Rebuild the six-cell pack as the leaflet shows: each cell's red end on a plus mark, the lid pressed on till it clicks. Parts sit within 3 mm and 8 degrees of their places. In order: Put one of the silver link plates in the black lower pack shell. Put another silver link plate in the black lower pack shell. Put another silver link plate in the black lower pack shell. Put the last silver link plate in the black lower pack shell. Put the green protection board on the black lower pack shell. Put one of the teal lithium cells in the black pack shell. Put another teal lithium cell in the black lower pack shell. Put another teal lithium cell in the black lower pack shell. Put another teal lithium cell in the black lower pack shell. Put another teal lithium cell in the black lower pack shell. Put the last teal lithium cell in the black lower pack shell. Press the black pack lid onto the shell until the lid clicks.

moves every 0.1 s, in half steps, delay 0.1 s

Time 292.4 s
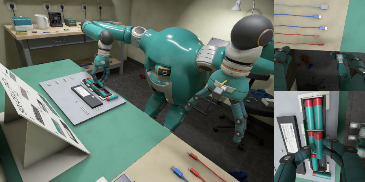C532 R459612450485598485571521567013t500484645i512514647m488514647e430558523 L560572339500600501430499572126t500575645i512426647m488426647e627534366

R501508498
R500508500
R500508500
R500508500
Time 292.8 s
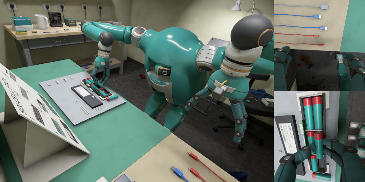C532 R459614450485598485571521567013t500484645i512514647m488514647e430559523 L560572339500600501430499572126t500575645i512426647m488426647e627534366

R500508500
R500508500
R500508500
R500508500
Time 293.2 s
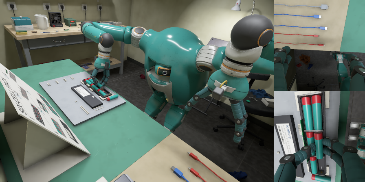C532 R459615450485598485571521567013t500484645i512514647m488514647e430560523 L560572339500600501430499572126t500575645i512426647m488426647e627534366

R500500500
hold
Ri500494498
hold
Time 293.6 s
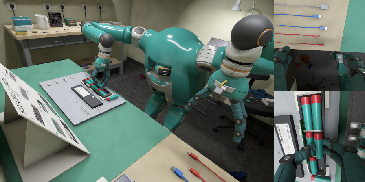C532 R459615450485598485571521567013t500484646i512514646m488514647e430560523 L560572339500600501430499572126t500575645i512426647m488426647e627534366

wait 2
Rt500505498i500496499m500496498
R500498500t500501500i500499500m500499500
Rt500499500i500501500m500501500
R500498500t500497500i500503500m500503500
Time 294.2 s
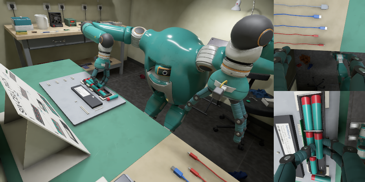C532 R459615450485598485571521567014t500484646i512515647m488515647e430560523 L560572339500600501430499572126t500575645i512426647m488426647e627534366

R500490500t500496500i500504500m500504500
R500482500t500497500
Ri500502500
R500496500
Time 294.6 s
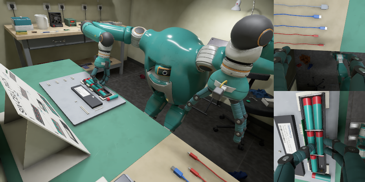C532 R459613450485598485571521567021t500480646i512518647m488518647e430559523 L560572339500600501430499572126t500575645i512426647m488426647e627534366

hold
hold
R505490494499512502500i500501500
R513480485499526502500
R523482472502546501500
